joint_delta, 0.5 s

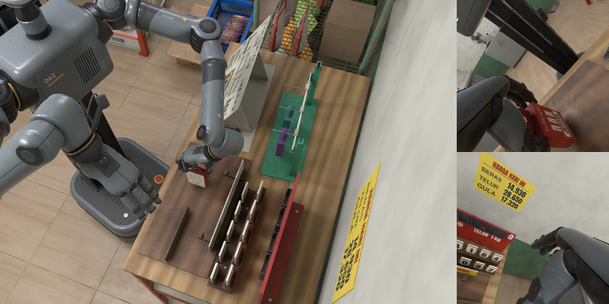R joints 86 65 -35 83 -107 101 -148, 587 -186 523, 0 0 -100, 100 0 0, 96, tips 17 -13 122, 29 106 123, 6 107 125, -18 107 121. L joints 67 44 -68 86 118 -87 -117, 513 60 113, 7 -25 -97, 96 29 0, 59, tips 16 -9 124, 27 -84 125, 6 -84 124, -13 -40 60. Torso joints 682. Camera 971 -327 1323, -30 37 -88, 79 61 -2

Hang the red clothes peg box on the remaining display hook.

R499501501503501500501500 L543551541420545449545485t501487499i499507500m500506499r500497497 T501
